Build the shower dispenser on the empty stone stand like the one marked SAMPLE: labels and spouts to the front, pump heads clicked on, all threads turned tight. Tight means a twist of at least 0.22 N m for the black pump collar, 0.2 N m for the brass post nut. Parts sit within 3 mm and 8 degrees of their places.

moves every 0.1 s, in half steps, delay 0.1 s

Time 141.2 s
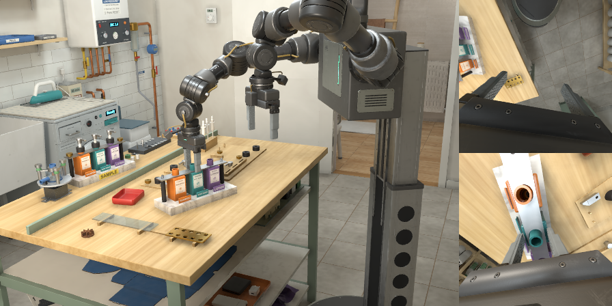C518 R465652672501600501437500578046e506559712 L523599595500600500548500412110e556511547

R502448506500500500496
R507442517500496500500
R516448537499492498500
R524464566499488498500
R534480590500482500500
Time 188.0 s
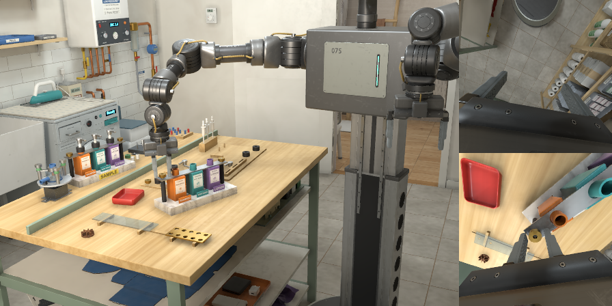C518 R441650652500600500594500535034e463554702 L616599551500600500597500476110e674511542

R500500500500374500500e500480493
R502500501500374500500
R500500500500374500500e499492502
R500500500500372500500
R499500502500374500500e500502500
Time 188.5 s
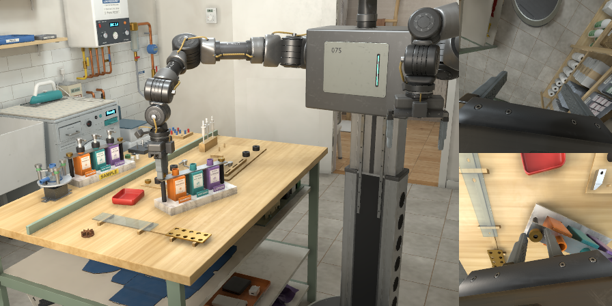C518 R441650652500600500513500599034e463550700 L616599551500600500597500476110e674511542

R500498500500374500500
R501500503500372500500e499504506
R500500500500372500500
R500500500500374500500e499504506
R499498497500372500500
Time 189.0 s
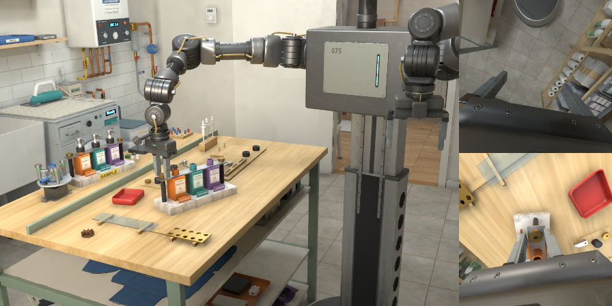C518 R441650652500600500418500557034e463551701 L616599551500600500597500476110e674511542

R500500500500372500500e500502500
R500498500498372499500
R501500503500376500500
R500500500500392500500
R501500498500416500466
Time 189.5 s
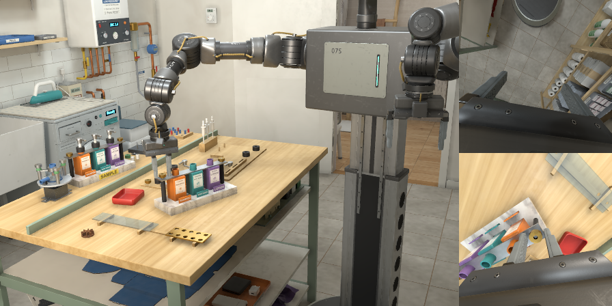C518 R441650652500600500407500464034e463550701 L616599551500600500597500476110e674511542

R501500498500452500500
R500500500500480500500
hold
hold
hold
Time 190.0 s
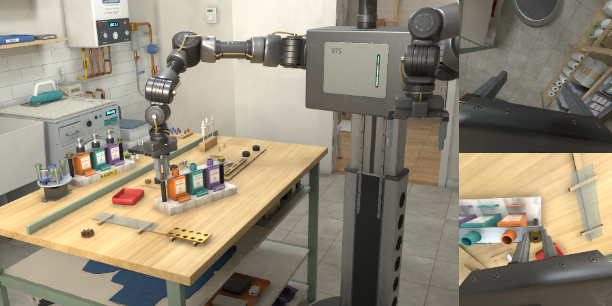C518 R441650652500600500436500423023e463548700 L616599551500600500597500476110e674511542

R500500500500548500500
R499500502500598500500
R499500502500626500500
R499500502500624500500
R500500500500626500500
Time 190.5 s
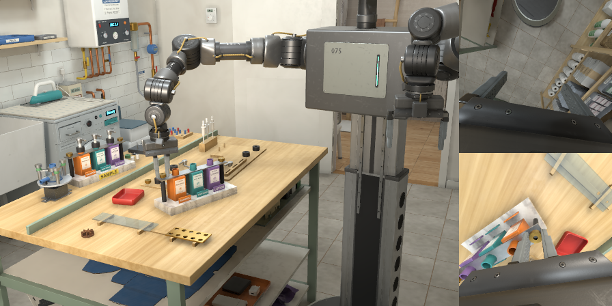C518 R441650652500600500403500476023e463551701 L616599551500600500597500476110e674511542

R502500501500626500500
R502500501500626500500
R502500501500626500500e500512504
R502500501500626500500
R502500501500628500500
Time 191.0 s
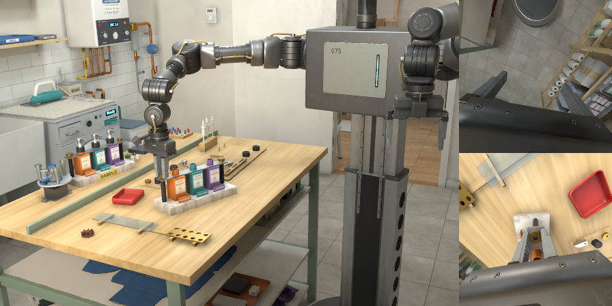C518 R440650652500600500425500566023e463555702 L616599551500600500597500476110e674511542

R503500499500628500500
R503500499500628500500
R503500499500626500500e501512503
R503500499500626500500e502496501
R503500499500626500500
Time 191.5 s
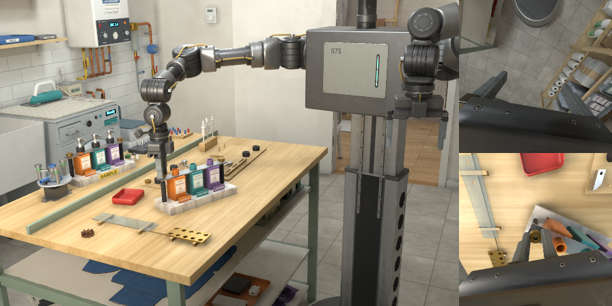C518 R440650652500600500535500594023e463559704 L616599551500600500597500476110e674511542

R503500499500626500500e500498500
R503500499500626500500e500498500
R501500498500626500500
R502500497500626500500e499502497
R501500498500626500500e502498501
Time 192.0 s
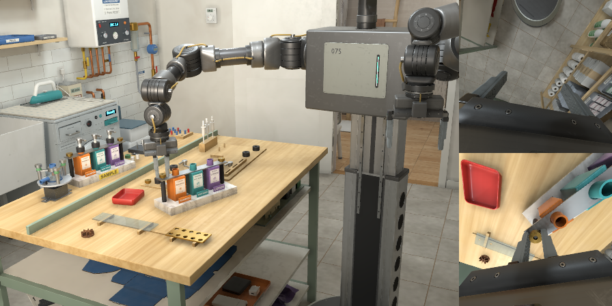C518 R440650652500600500597500524023e463559704 L616599551500600500597500476110e674511542

R501500498500626500500
R501500498500626500500e500498500
R499500497500628500500
R499500497500624500500
R499500497500608500500e500508500
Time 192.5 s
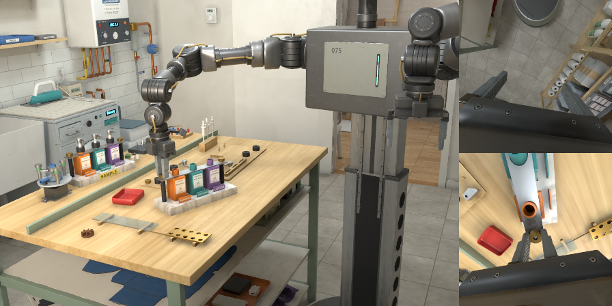C518 R441650652500600500558500419023e463559704 L616599551500600500597500476110e674511542

R498500499500584500511
R498500499500548500500
R500500500500520500500
R500500500500504500500
R500500500500492500500
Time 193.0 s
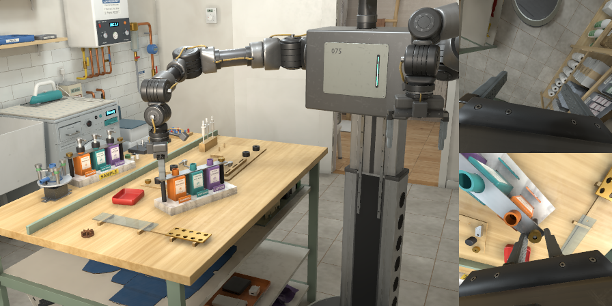C518 R441650652500600500512500401034e463560704 L616599551500600500597500476110e674511542

R500500500500452500500
R500498500500406500500
R500498500500378500500e499482495
R502500501500374500500
R502500501500374500500
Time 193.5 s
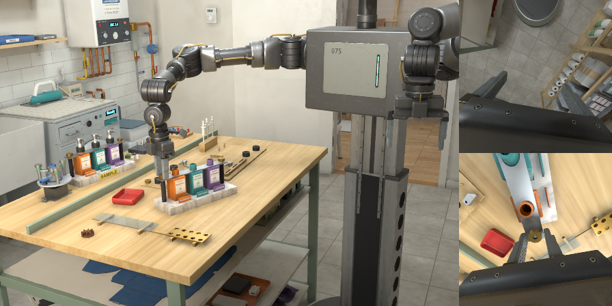C518 R441650652500600500568500427034e463559703 L616599551500600500597500476110e674511542

R500500500500372500500
R500498500500374500500e501480494
R500500500500374500500
R500498500499374502500
R500498500499372502500
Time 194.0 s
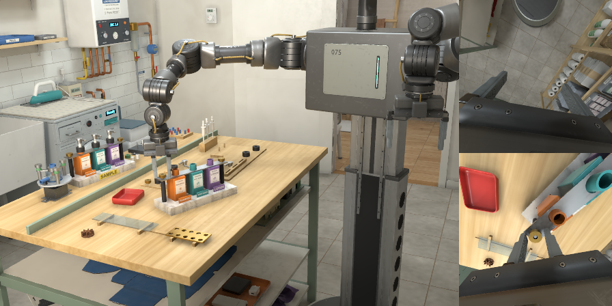C518 R441650652500600500597500526034e463555702 L616599551500600500597500476110e674511543

R499500502500372500500
R500500500500374500500e501482491
R500500500500374500500
R501498498500372500500
R502500501500372500500e500496500
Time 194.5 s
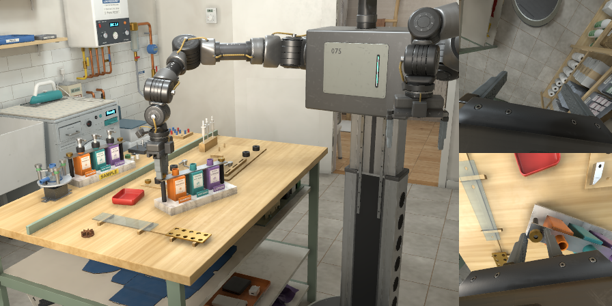C518 R441650652500600500521500598034e463551701 L616599551500600500597500476110e674511542

R500500500500372500500e499504502
R501500503500374500500
R500500500500374500500e498502503
R500500500499374502500
R500500500500374500500e500502500
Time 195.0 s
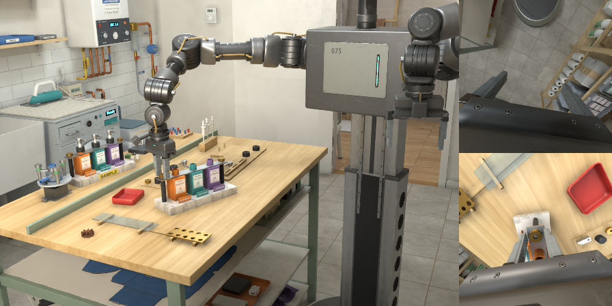C518 R441650652500600500430500572034e463551700 L616599551500600500597500476110e674511542

R500498500500374500500
R500500500500372500500e499498502
R500500500500372500500e500502500
R500500500500376500500
R500500500500392500500
